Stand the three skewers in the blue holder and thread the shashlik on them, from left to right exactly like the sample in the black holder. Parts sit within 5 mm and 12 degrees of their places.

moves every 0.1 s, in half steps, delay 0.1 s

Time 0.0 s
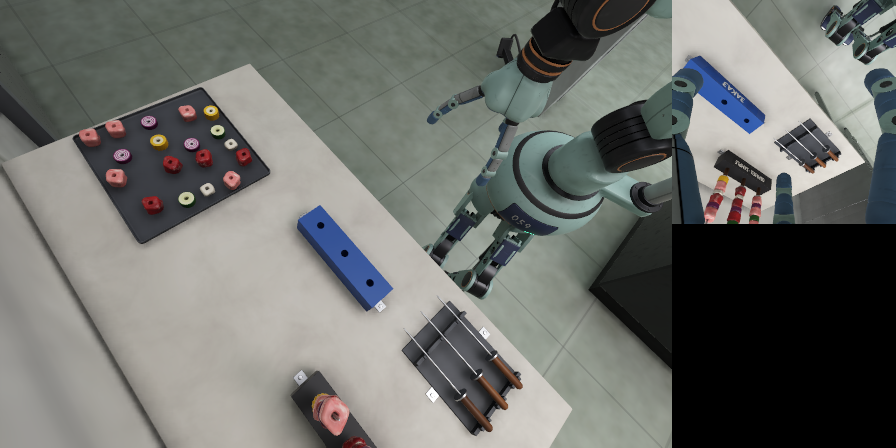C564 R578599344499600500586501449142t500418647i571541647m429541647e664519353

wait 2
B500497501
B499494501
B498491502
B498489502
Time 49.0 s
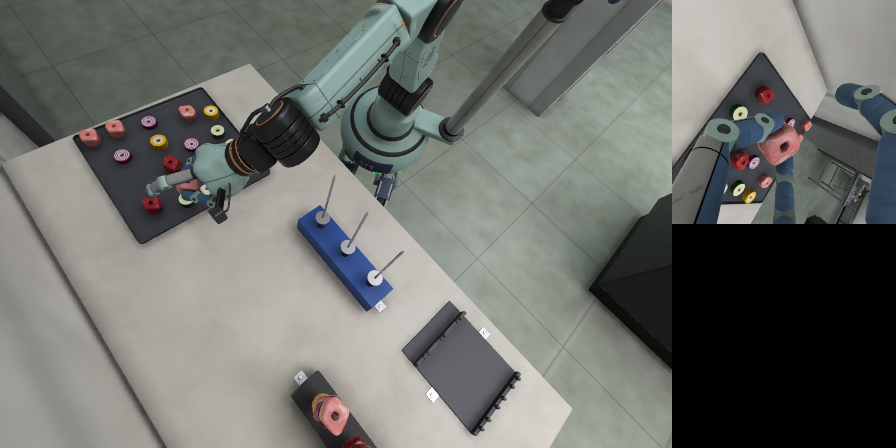C564 R455631324427568495439438550057t500491646i550529647m463522647e553573395

R618446457503486501500
R618450460502482496500
R617454463502478492500
R622456467502474489500
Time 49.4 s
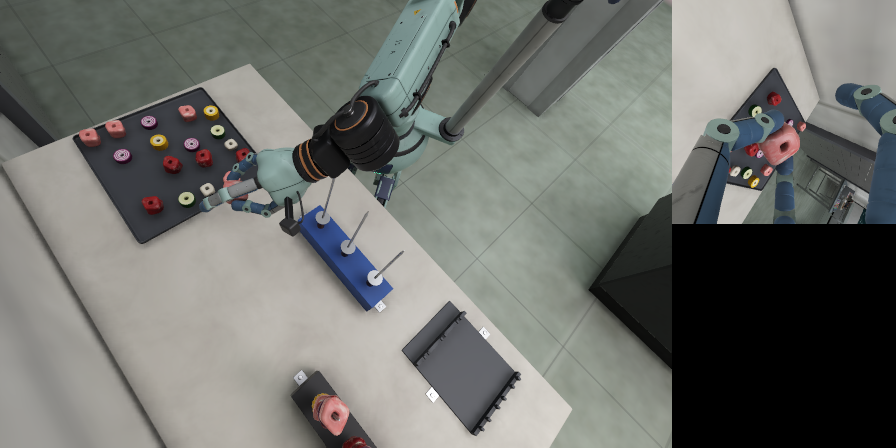C564 R480620315426566488436436543057t500491646i550529647m463522647e563568401

R624460470503470483500
R624462473503466479500
R624464473503464479500
R627468470503466479500
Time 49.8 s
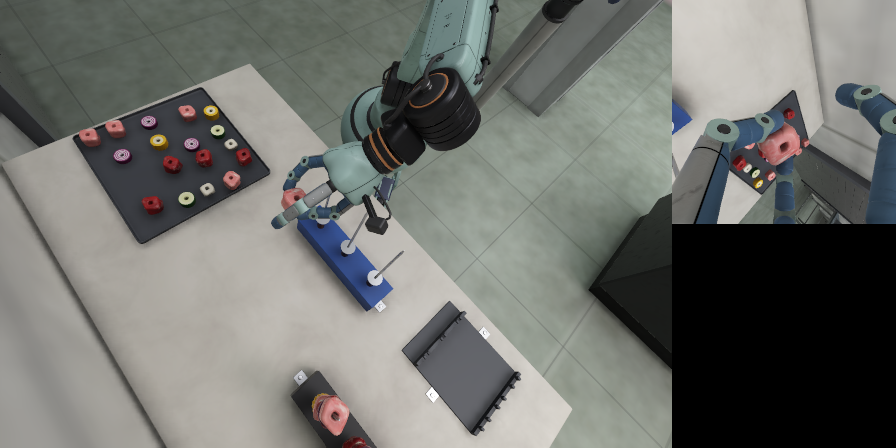C564 R507611309437574475422443527057t500491646i550529647m463522647e568565409

R629476467504470481500
R621490465503478486500
R609500465501486490500
R582506472501492494500
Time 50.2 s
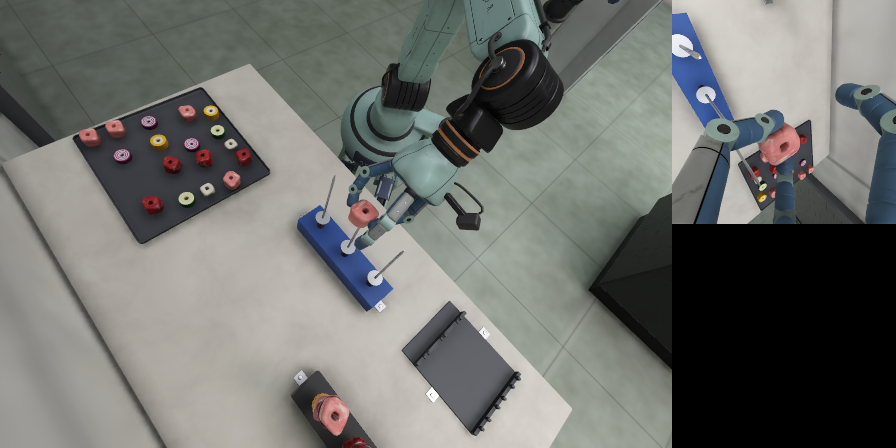C564 R535605302453581465413452508057t500491646i550529647m463522647e569564411

R556508479
R528506488
R509504496
hold
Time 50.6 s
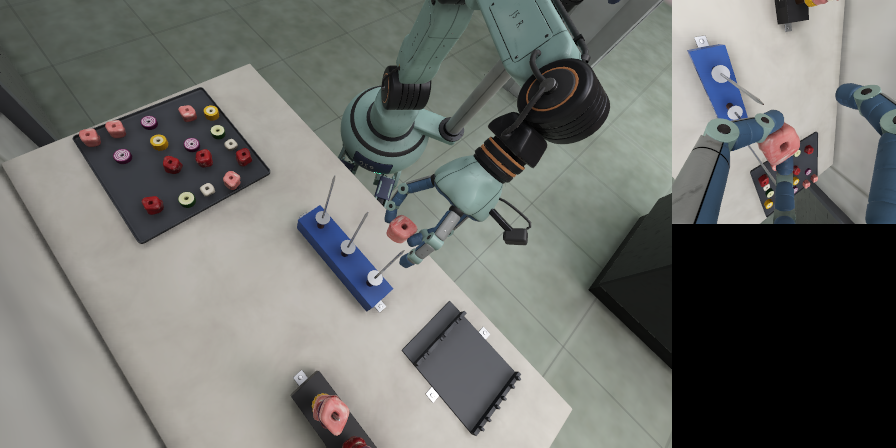C564 R548606298455582463411454505057t500491646i550529647m463522647e570565407

hold
R509502477
R518506459
R515518466
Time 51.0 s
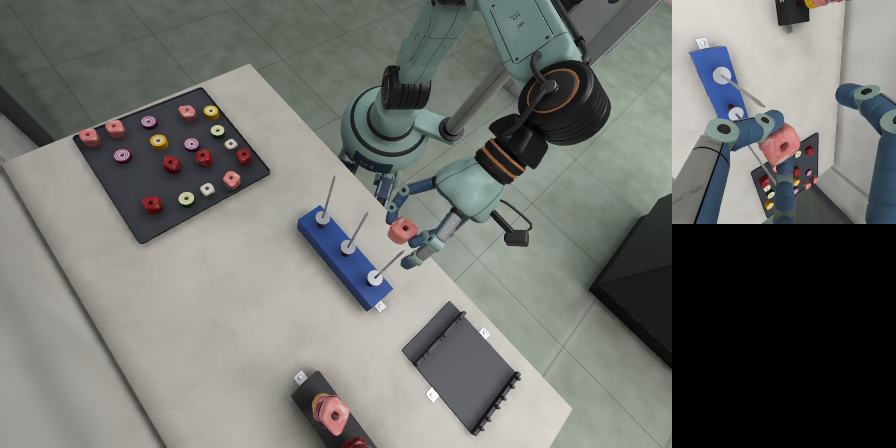C564 R549607296456582463411454505057t500491646i550529647m463522647e570566405

R507530486
R502546499
R500560500
R500578500
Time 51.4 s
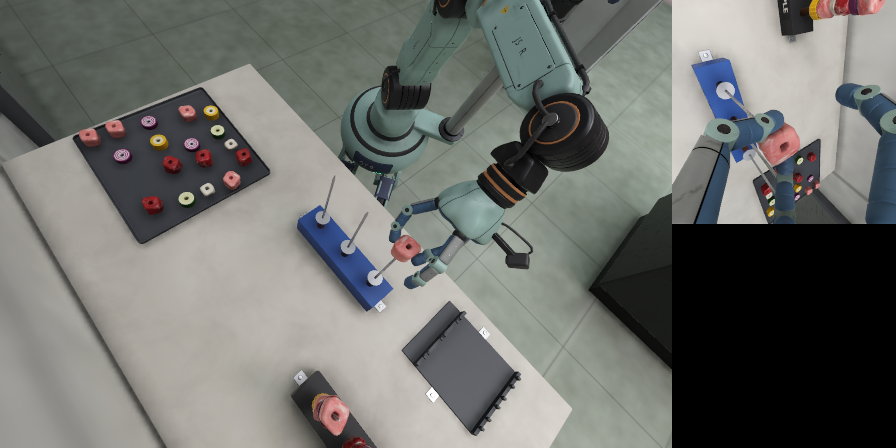C564 R551613292456582463411454505057t500491646i550529647m463522647e571567401

R500594500
R500600500
R498600501
R498594501
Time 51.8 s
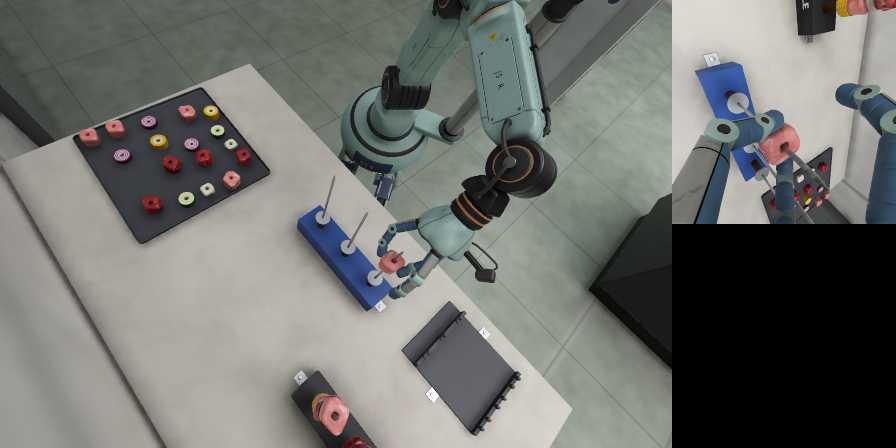C564 R551633291456582463411454505057t500491646i550529647m463522647e571568400

R500586500
R500566500
R500544500
R500520500
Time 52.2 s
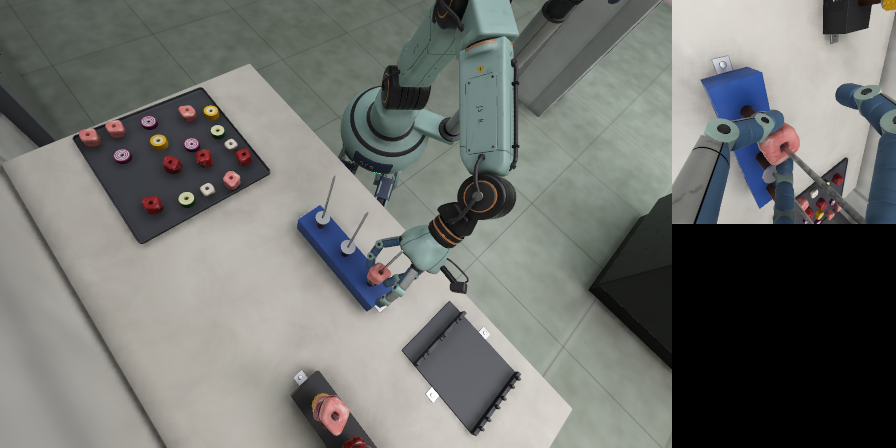C564 R551651291456582463411454505057t500491646i550529647m463522647e571570396

hold
hold
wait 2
Rt500496501m490506500
Rt500493501
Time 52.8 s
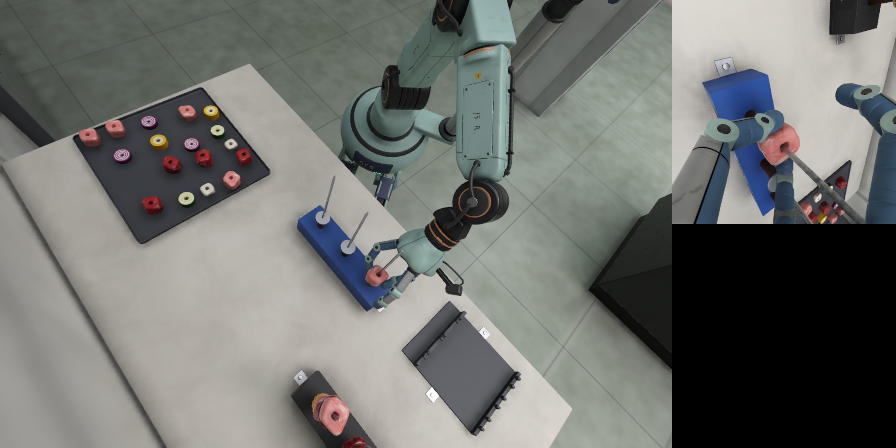C564 R551654291456582463411454505057t500491646i550529647m463522647e571570395

Rt500492501m490506500
Rt500498501m490506500
Rt500502500m494503500
Rt500504500
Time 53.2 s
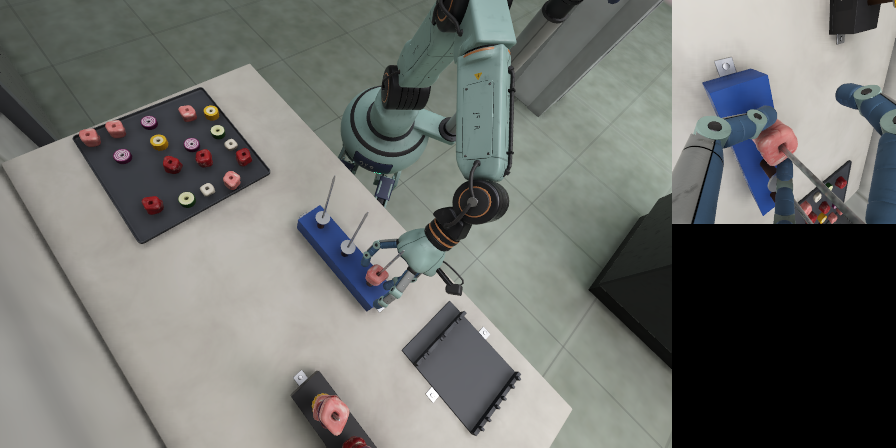C564 R551654291456582463411454505071t500484647i550529647m451529647e571570395

Rt500503499
Rm500499500
hold
hold
hold
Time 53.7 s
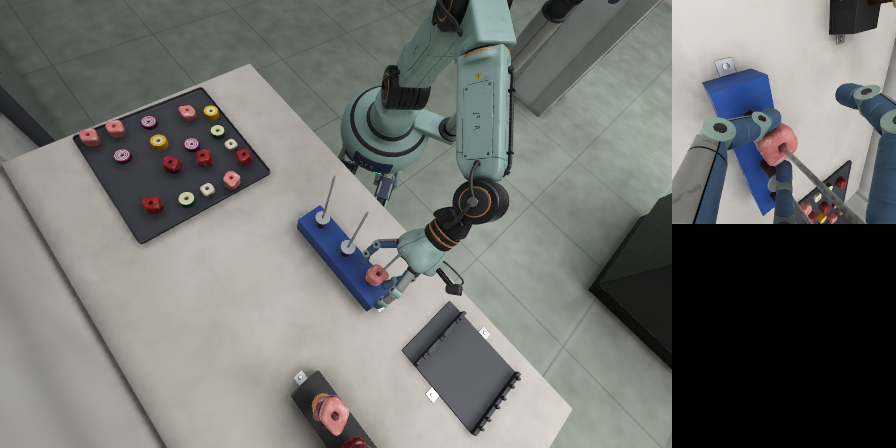C564 R551654291456582463411454505070t500488647i550529647m448530647e571570395

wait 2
R521490517
R539474534
R543434536
R534396530
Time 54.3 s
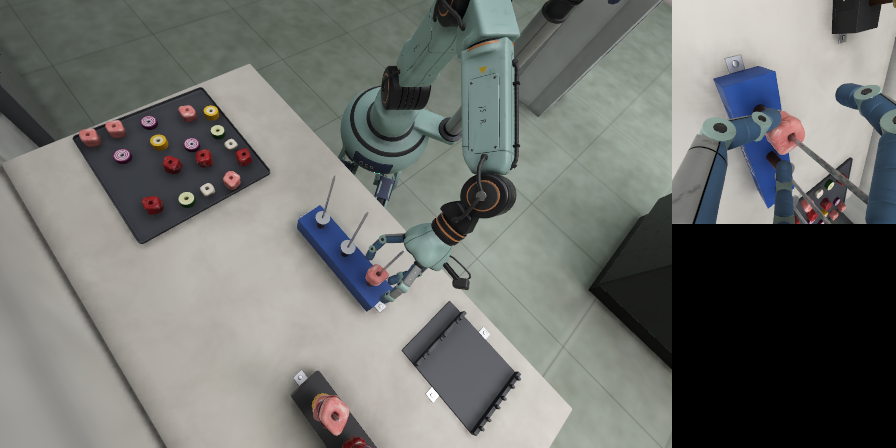C564 R555651295456582463411454505070t500488647i550529647m448530647e571568399

R530372523
R523370523
R503374529503500498500
R475388538505500497500
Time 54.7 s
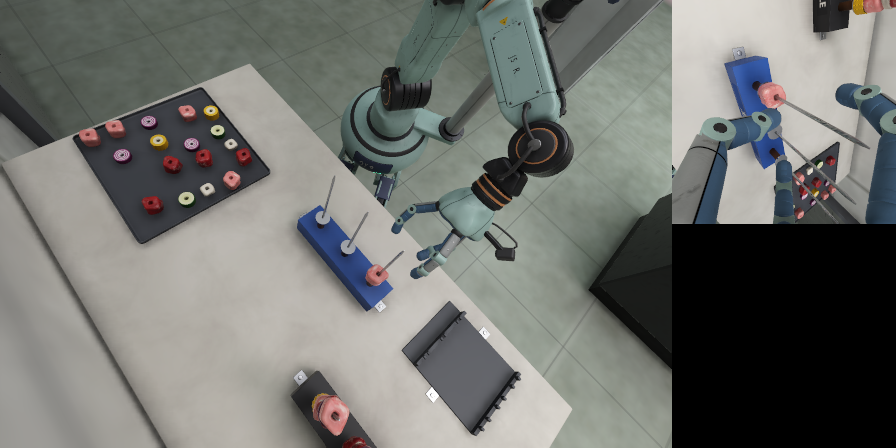C564 R562626301456582463411454505070t500488647i550529647m448530647e571565409

R428426548508502494500
R391468553512502492500
R375490554514502493500
R374496556516502492500
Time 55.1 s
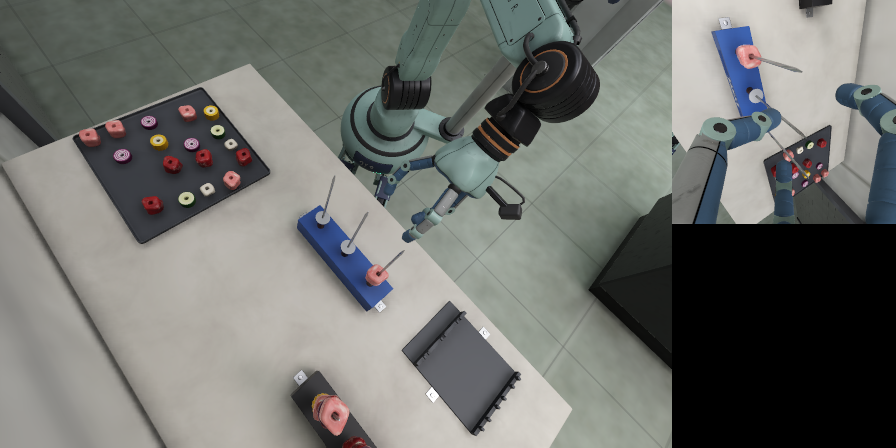C564 R548609311460586468409458503070t500488647i550529647m448530647e569562418

R372496554513504491500
R371498552512504492500
R372506554513502494500
R375512554511502495500
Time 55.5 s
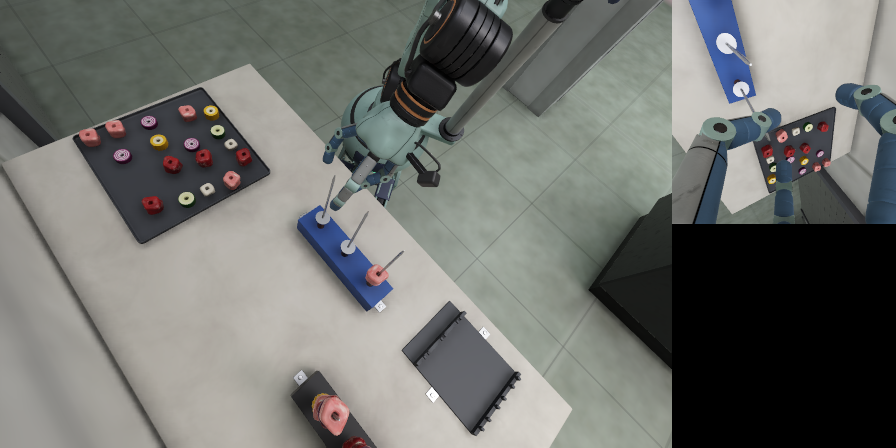C564 R520608323465591477407464500070t500488647i550529647m448530647e570562419

R375522554508502497500
R377532553
R378544555501500502500
R381552556499500503500
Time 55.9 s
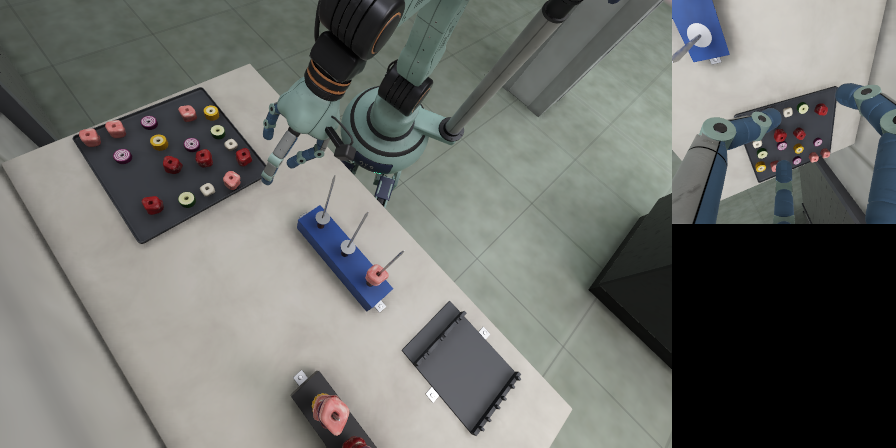C564 R493613335468593483406467499070t500488647i550529647m448530647e567564413

R387562554496500505500
R390568554493500507500
R392572555491500508500
R391576553491500508500
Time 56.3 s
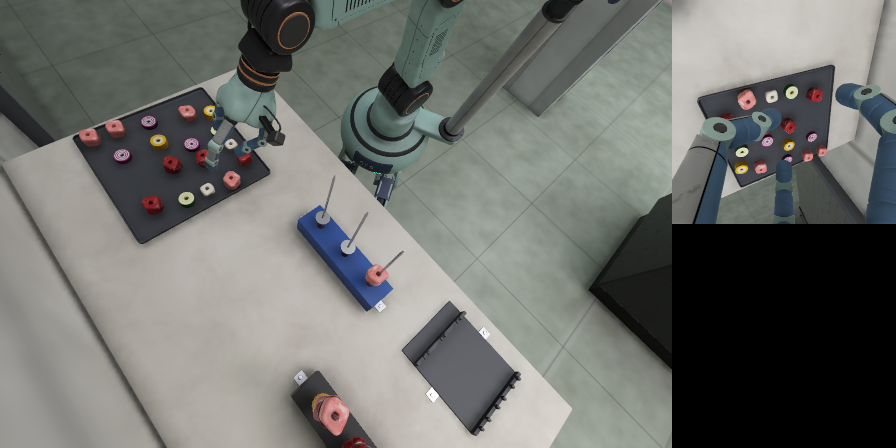C564 R468625346466592480406465499070t500488647i550529647m448530647e560566410

R393576552491500508500
R393574552492498506500
R391576553492498506500
R391576553491500508500
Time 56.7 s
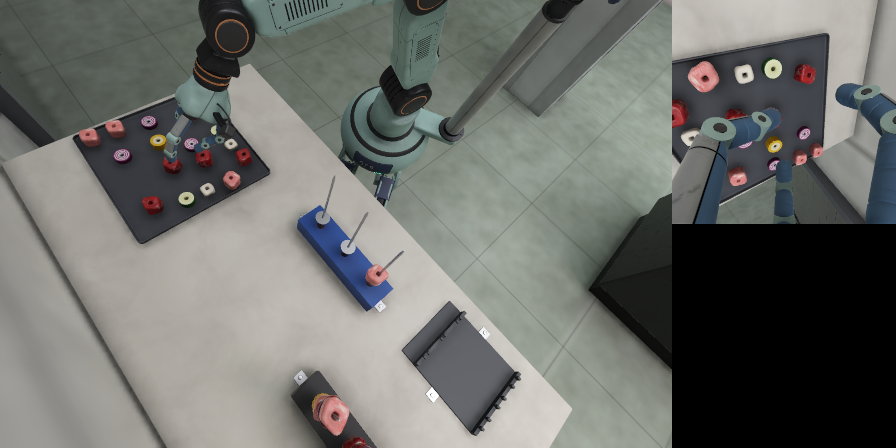C564 R445640358462589473408461501070t500488647i550529647m448530647e548570407

R391574553491500508500
R396572553491500508500
R400570548490498507500
R409566544492498506500
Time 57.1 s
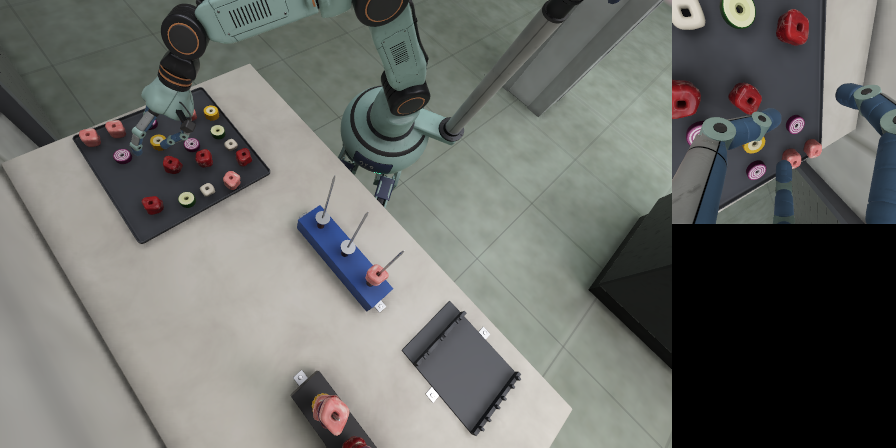C564 R421656370459585468410457503070t500488647i550529647m448530647e529578408

R430552535494500506500
R454534521
R477518508
R492506503498500501500
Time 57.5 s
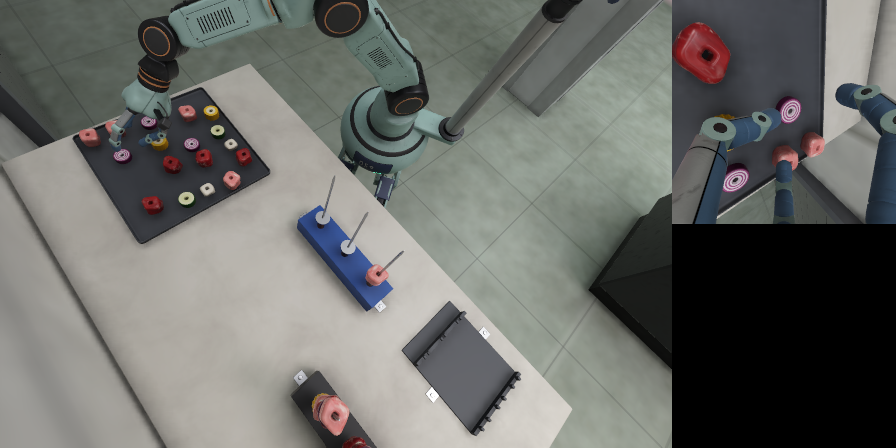C564 R406666377456582464411455504070t500488647i550529647m448530647e515588411

R500502500
hold
hold
hold
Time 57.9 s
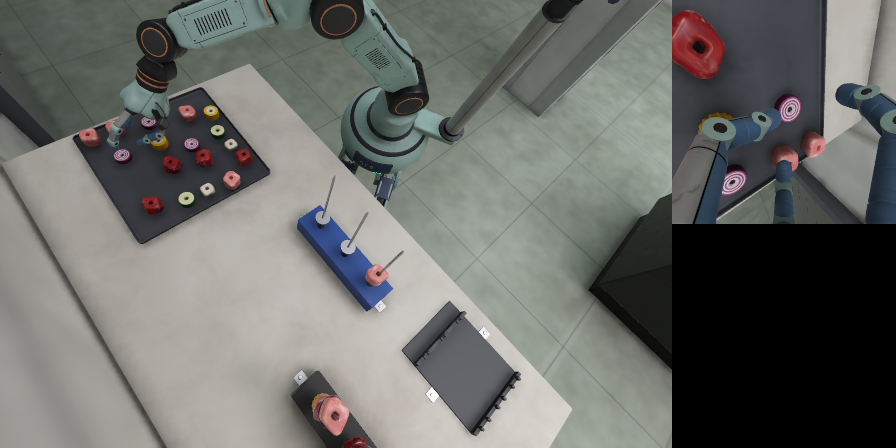C564 R405667378456582463411454505070t500488647i550529647m448530647e514589411

R478508481
R455518465
R451538463
R463550470
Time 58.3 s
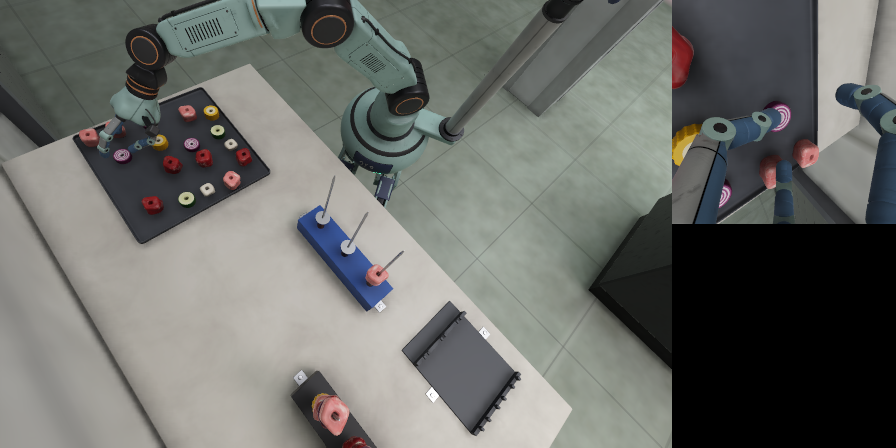C564 R399670373456582463411455505070t500488647i550529647m448530647e510593410

R480548484
R492538496
R500520500
R500506500
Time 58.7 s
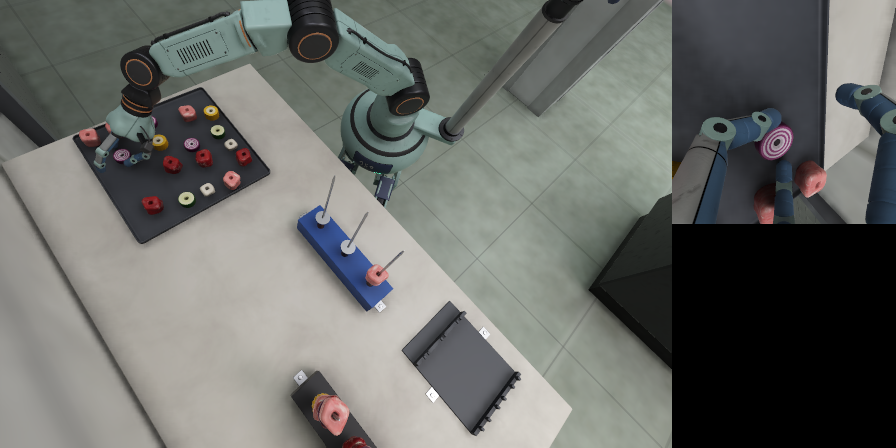C564 R395679370456582463411454505070t500489646i550529647m449530647e504601408

hold
R500502500t500499501m499499499
Rt500504501m507495500
Rt500506500m510493500
Rt500507500
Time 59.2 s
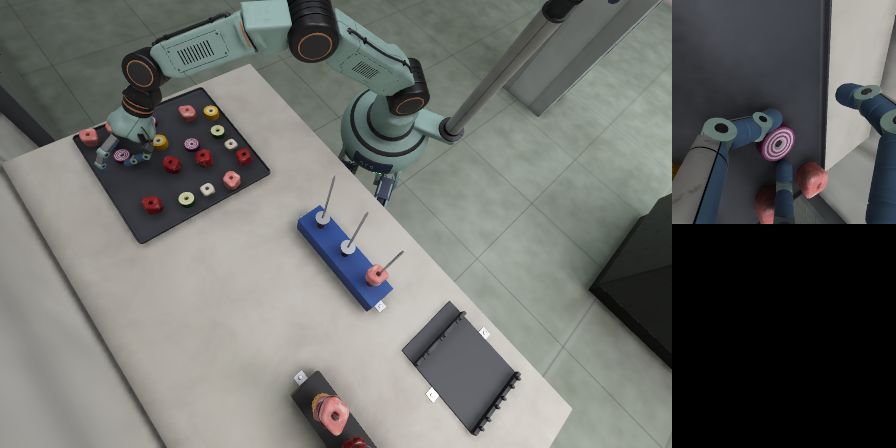C564 R395679370456582463411454505068t500490647i550529647m450529647e504601408

Rt500503500
Rt500499500
Rt500495499
hold
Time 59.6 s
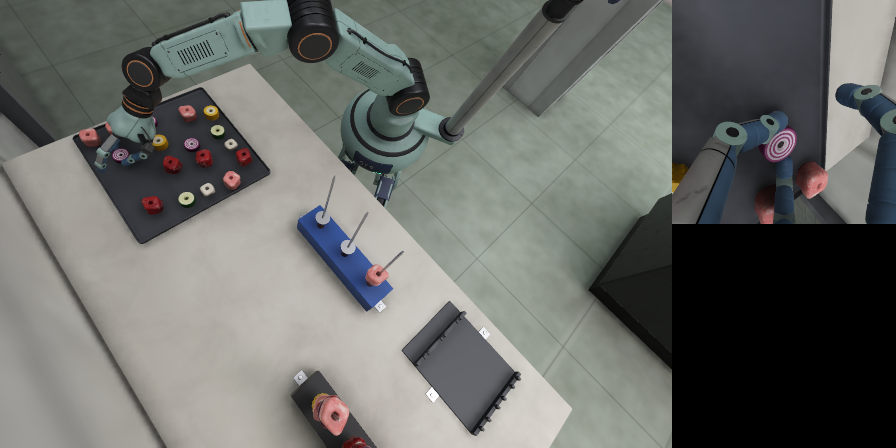C564 R395679370456582463411454505060t500494647i550529647m457525647e504601408

Rt500496498
Rt500499500
Rt500501501
Rt500502501
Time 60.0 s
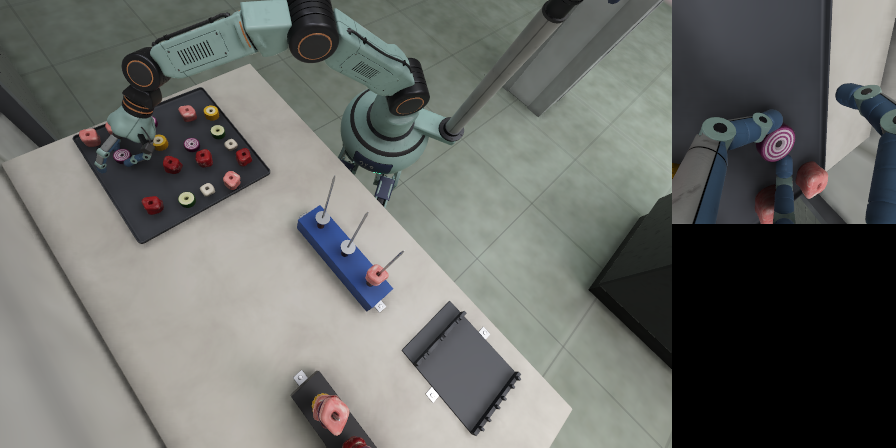C564 R395679370456582463411454505062t500490645i550529647m458525647e504601408

Rt500503501
Rt500503500
Rt500503500
Rt500503499
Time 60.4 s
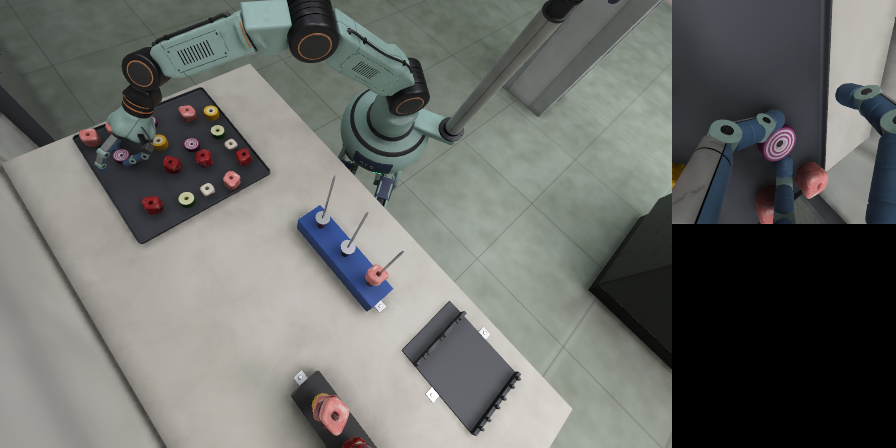C564 R395679370456582463411454505060t500492647i550529647m458525647e504601408

Rt500502499m509494499
Rt500500498
Rt500498498m509494499
Rt500498498
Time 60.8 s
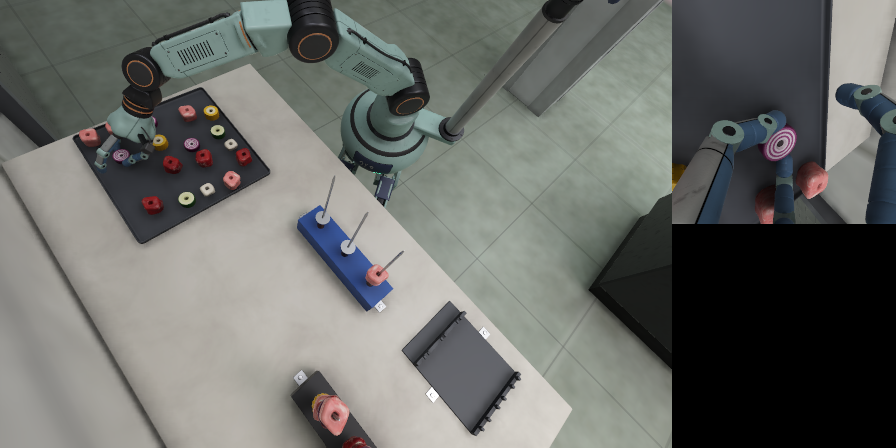C564 R395679370456582463411454505058t500493647i550529647m460524647e504601408

hold
Rt500502500
Rt500507500
hold
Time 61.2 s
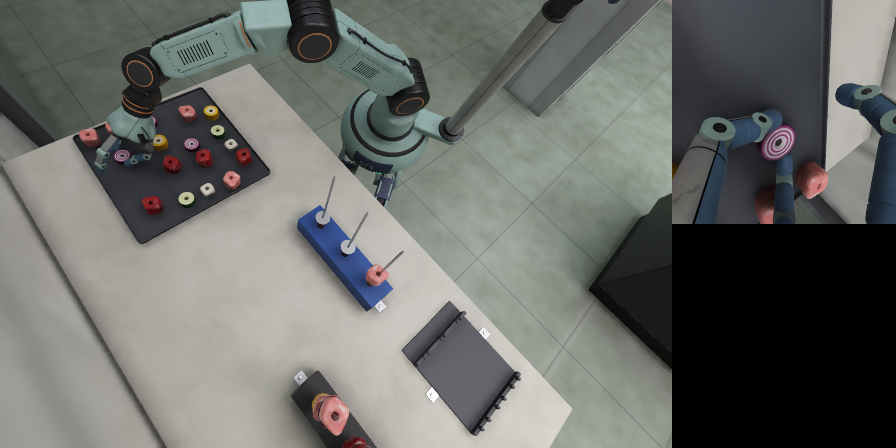C564 R395679370456582463411454505059t500489646i550529647m462523647e504601408

hold
hold
hold
R500474500
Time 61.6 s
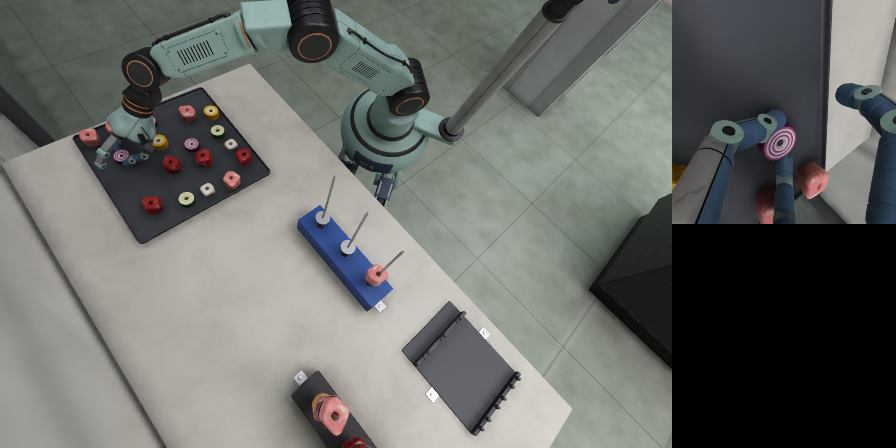C564 R395679370456582463411454505058t500493647i550529647m461523647e504601408

R505446497
R529426486502500499500
R558422471503498498500
R585428458505498497500
